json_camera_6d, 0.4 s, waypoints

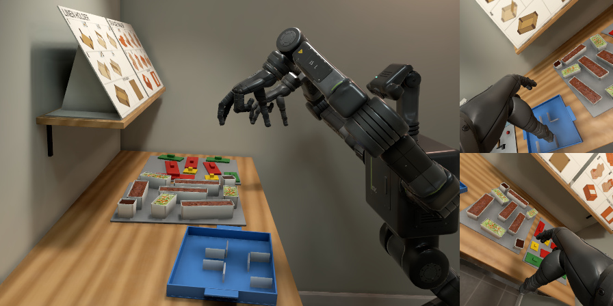R 140 -111 1435, -7 97 25, -100 -6 -4, 96, tips 15 -12 123, 23 106 124, 6 106 125, -10 40 66, -21 39 59. L 39 -82 1041, -7 97 25, 100 6 5, 96, tips 15 12 123, 23 -106 124, 6 -106 125, -10 -40 66, -21 -39 60. Base. Camera 1365, 7 -97 -25
{"right": {"position": [0.140, -0.111, 1.435], "rotation": [0.028, 0.251, -0.968, -0.997, -0.061, -0.044], "gripper": 0.096, "thumb": [0.015, -0.012, 0.123], "index": [0.023, 0.106, 0.124], "middle": [0.006, 0.106, 0.125], "ring": [-0.010, 0.040, 0.066], "little": [-0.021, 0.039, 0.059]}, "left": {"position": [0.039, -0.082, 1.041], "rotation": [-0.029, -0.253, 0.967, 0.997, 0.061, 0.046], "gripper": 0.096, "thumb": [0.015, 0.012, 0.123], "index": [0.023, -0.106, 0.124], "middle": [0.006, -0.106, 0.125], "ring": [-0.010, -0.040, 0.066], "little": [-0.021, -0.039, 0.060]}, "base": [0.000, 0.000, 0.000]}

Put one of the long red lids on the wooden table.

{"right": {"position": [0.134, -0.109, 1.432], "rotation": [0.028, 0.255, -0.967, -0.998, -0.054, -0.043], "gripper": 0.096, "thumb": [0.015, -0.012, 0.123], "index": [0.023, 0.106, 0.124], "middle": [0.005, 0.106, 0.125], "ring": [-0.010, 0.041, 0.066], "little": [-0.021, 0.039, 0.060]}, "left": {"position": [0.032, -0.078, 1.037], "rotation": [-0.029, -0.256, 0.966, 0.998, 0.053, 0.044], "gripper": 0.096, "thumb": [0.015, 0.012, 0.123], "index": [0.023, -0.106, 0.124], "middle": [0.005, -0.106, 0.125], "ring": [-0.010, -0.041, 0.066], "little": [-0.021, -0.039, 0.061]}, "base": [0.080, 0.042, -0.084]}
